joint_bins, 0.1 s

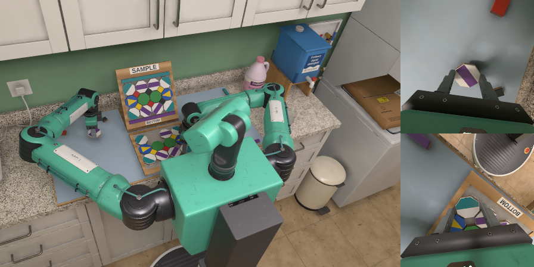R joints 85 34 -95 120 -97 85 40, 460 -88 57, 0 0 -100, -73 68 0, 62. L joints 96 40 -111 80 98 -73 117, 688 288 48, 0 0 -100, 98 -19 0, 55. Torso joints 651. Base. Camera -412 373 1207, 59 -35 -73, -41 -91 11

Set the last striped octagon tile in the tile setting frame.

130 139 130 135 132 129 108 65 132 127 129 138 128 125 128 106 128 128 128 128
